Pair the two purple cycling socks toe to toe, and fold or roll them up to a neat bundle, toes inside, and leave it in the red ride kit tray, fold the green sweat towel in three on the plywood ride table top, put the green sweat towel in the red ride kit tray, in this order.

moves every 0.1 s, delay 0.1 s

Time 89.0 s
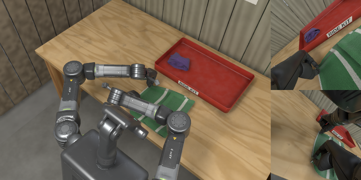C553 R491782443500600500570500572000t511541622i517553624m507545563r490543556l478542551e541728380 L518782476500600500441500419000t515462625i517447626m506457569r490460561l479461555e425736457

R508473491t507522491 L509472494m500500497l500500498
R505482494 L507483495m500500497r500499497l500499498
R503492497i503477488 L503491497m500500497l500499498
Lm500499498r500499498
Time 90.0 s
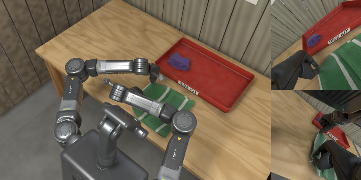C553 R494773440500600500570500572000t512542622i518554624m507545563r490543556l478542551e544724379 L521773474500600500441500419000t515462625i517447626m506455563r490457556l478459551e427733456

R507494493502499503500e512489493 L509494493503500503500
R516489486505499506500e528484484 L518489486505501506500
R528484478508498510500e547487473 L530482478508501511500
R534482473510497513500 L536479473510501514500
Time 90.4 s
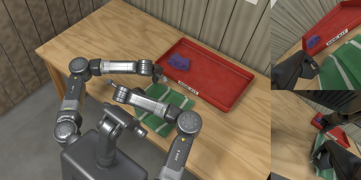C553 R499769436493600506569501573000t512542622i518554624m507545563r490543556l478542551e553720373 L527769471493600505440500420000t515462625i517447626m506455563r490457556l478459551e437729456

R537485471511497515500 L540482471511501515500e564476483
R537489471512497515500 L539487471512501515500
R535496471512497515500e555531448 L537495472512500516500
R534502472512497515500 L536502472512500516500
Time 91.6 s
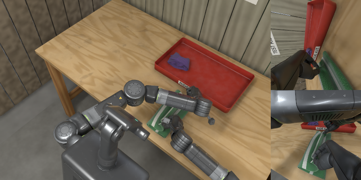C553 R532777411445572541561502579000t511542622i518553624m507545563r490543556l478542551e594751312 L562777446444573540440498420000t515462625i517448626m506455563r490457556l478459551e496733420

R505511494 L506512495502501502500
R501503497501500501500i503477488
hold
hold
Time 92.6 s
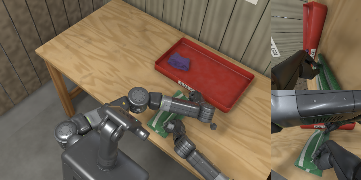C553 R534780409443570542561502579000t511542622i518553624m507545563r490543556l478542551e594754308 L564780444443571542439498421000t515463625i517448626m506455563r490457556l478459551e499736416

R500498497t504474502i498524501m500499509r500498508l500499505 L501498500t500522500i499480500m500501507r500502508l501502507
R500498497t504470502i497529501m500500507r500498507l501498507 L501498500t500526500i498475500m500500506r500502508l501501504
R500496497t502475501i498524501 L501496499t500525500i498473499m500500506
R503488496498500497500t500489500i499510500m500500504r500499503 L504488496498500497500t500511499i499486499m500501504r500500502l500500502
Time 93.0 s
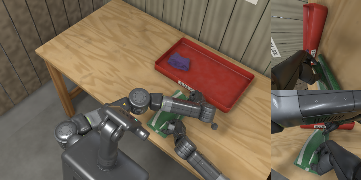C553 R534780408443570542561502579028t515518624i516577625m507544571r490541564l479540557e595753307 L565780444443571542439498421026t515483625i516428626m506456570r490460564l479460557e499736415

R506480495495500493500t500498500i500501500r500500502e503476504 L506480495494501494500t499502500m500500503r500500502
R506476496492500489500i500499500l500500501 L505475496488505492500t500499500m500500501
R503477497490500487500 L502476498483511492500r500500501l500500501
R499481500489500486500 L499482501480517493500
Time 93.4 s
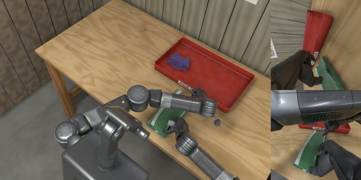C553 R537772406452580536562502579036t515512624i515582625m507544574r490540566l479539560e596743310 L568772442452581535434493426036t515488624i515418625m506456574r490460566l478460558e496731420

R496487502490500486500 L496487504480521494500l501500501
R494492503491500487500 L495491505480523495500e470497534
R494494504491501488500 L494494505482524495500e470496531
R494495504491501489500 L493494505483525494500e469500529
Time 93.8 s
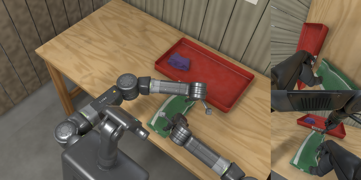C553 R536769407466590526562501578035t515512624i515582625m507544574r490540566l479539560e595736319 L568769444465590525416482448036t515488624i515418625m506456574r490460566l479460559e488730430

R493496505491500489500 L492496506484526494500
R492497505492500489500 L492497507485526494500
R492497505492500489500 L493498507486526494500l500501500
R492498505492501489500 L492498507487527493500
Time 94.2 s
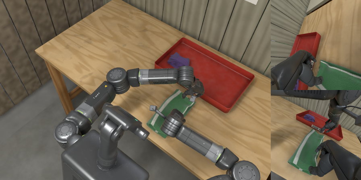C553 R535768408480597515563501578035t515512624i515582625m507544574r490540566l479539560e591729331 L566768446480597515403482485036t515488624i515418625m506456574r490460566l479460559e476732441

R492499505493500489500e485483527 L492498507488527492500
R491500506493500490500 L491500507490528492500
R491501506494500491500 L491501507492528493500
R490502506495501493500 L490503507494529494500
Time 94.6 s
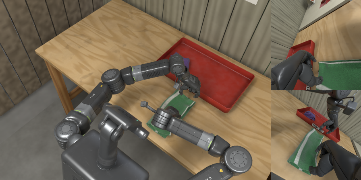C553 R532769410495600504563500578035t515512624i515582625m507544574r490540566l479539560e584722344 L563769448495600504404494529036t515488624i515418625m506456574r490460566l479461559e470740445

R490505506496501495500 L490505507495529495500
R490507506 L490507506497526497500
R491507506 L491507505499521499500
L495504502500512500500
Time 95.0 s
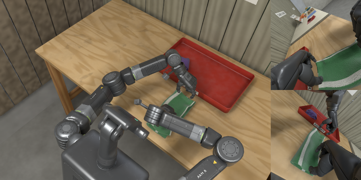C553 R529771413499600500564500577035t515512624i515582625m507544574r490540566l479539560e580721350 L560771451501600499418501557036t515488624i515418625m506456574r490460566l479461559e471742444

L498501500
R499499499 L499498499501501500500
hold
hold
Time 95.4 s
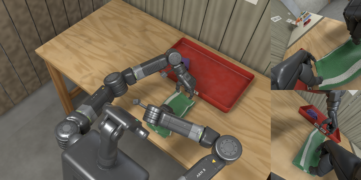C553 R528772413499600500564500577035t515512624i515582625m507544574r490540566l479539560e579722352 L559772451500600500423500563036t515488624i515418625m506456574r490460566l479461559e473742443

hold
L499499500
L498499500
L498499500
hold
R499499500
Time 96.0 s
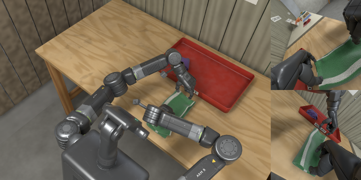C553 R528772413499600500564500577035t515512624i515582625m507544574r490540566l479539560e579722352 L559772452500600500423500563036t515488624i515418625m506456574r490460566l479461559e473742444

hold
hold
R503509502500499499500 L500509499
R507520504 L500519499500499501500e500507499
R508527505 L500527499
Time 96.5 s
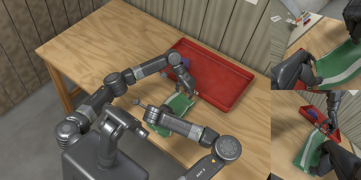C553 R529775414500600500563500578035t515512624i515582625m507544574r490540566l479539560e579724352 L559775452500600500422500563036t515488624i515418625m506456574r490460566l479461559e472744443

R506527504 L500525499
R502522501 L500522498
R500517500e500507501 L499517498
R499509499e499502501 L499509499
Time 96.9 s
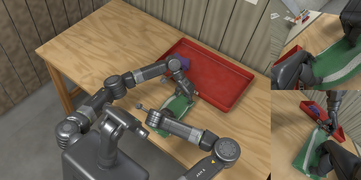C553 R531784416500600500563500578036t515512624i515581625m507544574r490540566l479539560e580729352 L560784452499600500422500563036t515488624i515418625m506456574r490460566l479461559e472748443

Re499501501
R499504499499500500500 Li500501501
Ri500499500
hold
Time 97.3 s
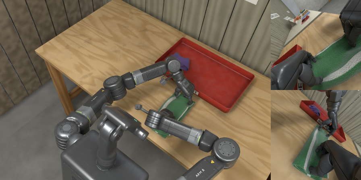C553 R530785416500600500563500578036t515512624i515582625m507544574r490540566l479539560e580729352 L560785451500600500422500563036t515488624i515419626m506456574r490460566l479461559e472748443

R500503499t500505500i500495500 Lt500495500i500505500
R501503500
R502503501
R502503502i500495500 Lt500495500i500505500
R502503502i500495500 Li500505500
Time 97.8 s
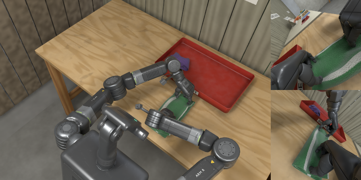C553 R531785416500600500563500578033t514513624i515578625m507544574r490540566l479539560e580729352 L560785451500600500422500563033t515487624i514420626m506456574r490460566l479461559e472749443

R502503502t501500500i501495500 L498503500
R502503502i501495500 Lt501495500i501506500
R503503502i501495500
R502503502i500496500 Li501506500
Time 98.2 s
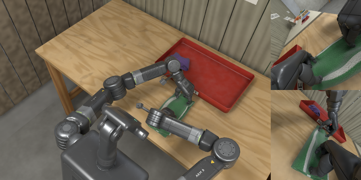C553 R532785418500600500563500578034t515510624i515573625m507544574r490540566l479539560e580729352 L559785451500600500422500563030t515485624i515423626m506456574r490460566l479461559e472749443

R502503502t500502500i500496500 Lt500495500i500506500
R502503502i500496500 L498503499i500506500
R502503502i500496500 Li500507500
R502503502i500497500 Lt501495500i501508500
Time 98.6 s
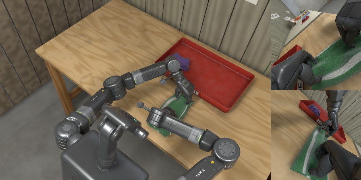C553 R533785419500600500563500578033t515508624i515568625m507544574r490540566l479539560e580729352 L559784451500600500422500563027t514483625i514426626m506456574r490460566l479461559e471749443

R502503502i500497500 Lt501495500i501508500
R502503502i500497501 Lt501495500i501509499
R502503502 Lt501494500i501509499
Ri500497501 Lt501494500i501509499
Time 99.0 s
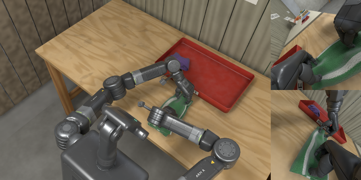C553 R533785420500600500563500578031t514508624i515564625m507544574r490540566l479539560e580729352 L559784451500600500422500563021t514481625i515433626m506456574r490460566l479461559e471749443

R501503501i501496500 Lt500494500
Ri501495500 Lt500493500i500506500
Ri501495500 Lt500492500i500506500
R499499499i501495500 L499500499t501492499i501507499
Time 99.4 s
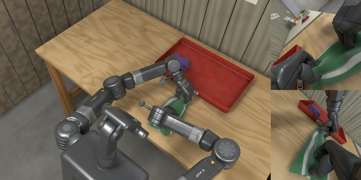C553 R534785420500600500563500578029t514508624i516560626m507544574r490540566l479539560e580729352 L559784451500600500422500563016t514478625i515437626m506456574r490460566l479461559e471749443

R499492499i501494500 L499492500i501503499
R499484499i501493499 L499485500t502484496i503515495m500500499r500500499
R499478499i500493499 L499478499t502474492i504525490m500500497r500500497l500500498
R499472498t500501500i500494499 L498471498t504468487i506531484l501500497
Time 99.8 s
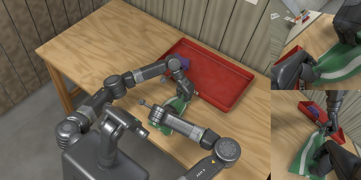C553 R534780420500600500563500578022t515511624i517553625m507544574r490540566l479539560e580727351 L559780451499600500422500563005t515470624i517444625m506456573r490460565l479461559e472746444

R499466498e498480497 L498465498t503470488m500500497r500500497
R499461499i500496499 L499460499i504528485m500500497r500500497l501499497
R499458500t500505500i500499500 L500458499m500500497r500500497
R499460500t501517499i502489496m500500498r500500498l500500499 L500460499t504470488m500500497r500500497l500500498
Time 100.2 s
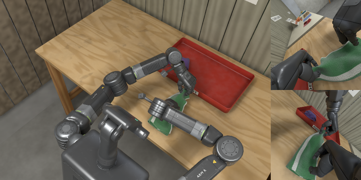C553 R534766420500600500563500578019t515512624i517549625m507544574r490540566l479539560e579719350 L559765451500600500422500563003t515469624i517445625m506456569r490460561l479460555e474738443

R500467499t500506500i500502500m499500500r500499500l501500500 L499467498i506529485m500500497r500500497l500500498
R500479499t500507500r500500501 L499478499m500500497l500500498e505483495
R500490499t500505501m500500501r500500501 L499490499t504470487i506530484m500500497r500499497l500499498
R499497500 Lt504469487m500500497
